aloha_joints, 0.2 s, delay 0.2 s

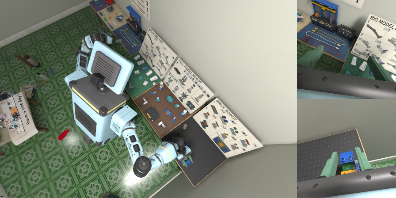R joints 91 126 -86 114 -138 78 114, 143 -795 97, -25 -78 -57, -95 30 1, 43. L joints 108 52 -33 122 -124 102 46, 555 301 322, 82 -1 -58, -1 -100 0, 110. Torso joints 329. Base. Camera 52 -530 1223, 25 25 -94, 64 -77 -4
[1.878, 0.915, -0.584, 2.136, -2.157, 1.773, 0.809, 1.00, 1.588, 2.195, -1.497, 1.985, -2.410, 1.366, 1.992, 0.39, 0.329, 0.000, 0.000, 0.000]

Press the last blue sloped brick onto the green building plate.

[1.877, 0.915, -0.584, 2.136, -2.156, 1.772, 0.809, 1.00, 1.585, 2.210, -1.467, 1.991, -2.392, 1.374, 1.969, 0.39, 0.329, 0.000, 0.000, 0.000]
